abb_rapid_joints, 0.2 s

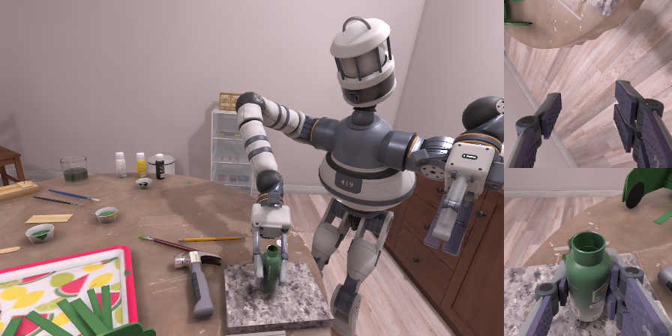R joints 136 10 45 96 -5 26 132, 581 76 67, 66 62 -42, 68 -73 0, 30. L joints 165 74 68 131 -97 -79 143, 436 293 203, 64 1 -77, -76 6 -64, 55. Torso joints 365. Camera 903 301 413, -70 -63 -33, -69 72 7
T_ROB_R: MoveAbsJ [136.4,10.4,44.9,95.9,-4.7,25.7,131.9], vmax, fine, tool0;
T_ROB_R: g_MoveTo 30.1;
T_ROB_L: MoveAbsJ [164.5,74.3,67.9,130.5,-96.5,-79.5,142.8], vmax, fine, tool0;
T_ROB_L: g_MoveTo 54.6;
Set_torso [364.6];

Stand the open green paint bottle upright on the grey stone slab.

T_ROB_R: MoveAbsJ [135.6,10.3,45.0,95.5,-5.1,26.0,131.8], vmax, fine, tool0;
T_ROB_R: g_MoveTo 0.0;
T_ROB_L: MoveAbsJ [164.5,74.4,67.9,130.6,-96.5,-79.4,142.7], vmax, fine, tool0;
